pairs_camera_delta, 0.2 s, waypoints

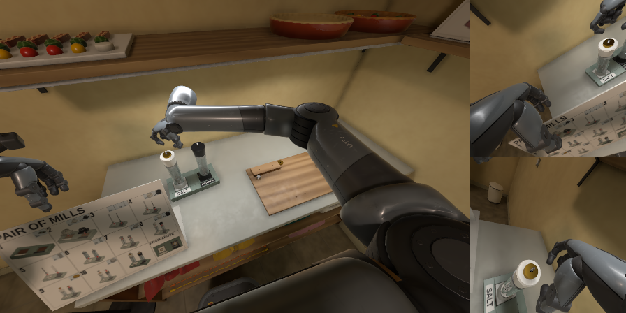R -253 -44 614, 0 68 73, -92 -29 27, 24, tips 17 18 108, 26 74 109, 6 44 75, -13 40 66. L -448 97 384, 18 86 48, 50 34 -80, 59, tips 17 -9 124, 27 -85 125, 6 -85 125, -16 -85 121. Base. Head -16 47. Camera 684, 0 -68 -73

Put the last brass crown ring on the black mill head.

R: position x=+80 y=-29 z=+27 rotation rx=+0.0 ry=-0.4 rz=+0.4 grip=+2 thumb thumb_x=+0 thumb_y=-1 thumb_z=-1 index index_x=+0 index_y=+0 index_z=+1 middle middle_x=+0 middle_y=+0 middle_z=-1 ring ring_x=+0 ring_y=+0 ring_z=+0 | L: position x=+1 y=-1 z=+0 grip=-1 thumb thumb_x=+0 thumb_y=+0 thumb_z=+0 index index_x=+0 index_y=+0 index_z=+0 middle middle_x=+0 middle_y=+0 middle_z=+0 ring ring_x=+0 ring_y=+0 ring_z=+0 | base forward=+0 left=+0 turn_left=+0.0
